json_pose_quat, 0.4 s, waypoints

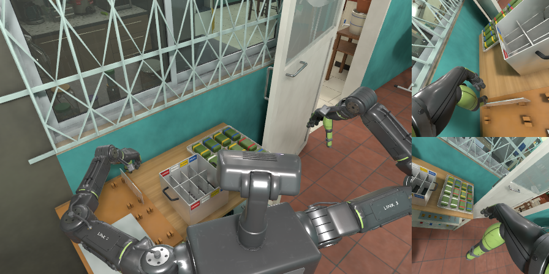R 345 -401 450, 0 0 -100, 100 0 0, 96, tips 15 -12 123, 21 106 124, 4 106 125, -13 107 122, -28 104 102. L 650 264 176, 17 5 -98, -67 74 -8, 18, tips 15 -30 124, 24 -63 125, 7 -64 125, -10 -40 66, -21 -39 60. Base. Camera -328 207 1089, 75 -21 -62, -28 -96 -1
{"right": {"position": [0.345, -0.401, 0.450], "rotation": [0.001, -0.707, -0.707, 0.000], "gripper": 0.096, "thumb": [0.015, -0.012, 0.123], "index": [0.021, 0.106, 0.124], "middle": [0.004, 0.106, 0.125], "ring": [-0.013, 0.107, 0.122], "little": [-0.028, 0.104, 0.102]}, "left": {"position": [0.650, 0.264, 0.176], "rotation": [0.092, -0.359, 0.929, -0.006], "gripper": 0.018, "thumb": [0.015, -0.030, 0.124], "index": [0.024, -0.063, 0.125], "middle": [0.007, -0.064, 0.125], "ring": [-0.010, -0.040, 0.066], "little": [-0.021, -0.039, 0.060]}, "base": [0.000, 0.000, 0.000]}

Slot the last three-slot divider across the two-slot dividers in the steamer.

{"left": {"position": [0.652, 0.281, 0.092], "rotation": [0.083, -0.198, 0.976, -0.023], "index": [0.023, -0.063, 0.125]}}
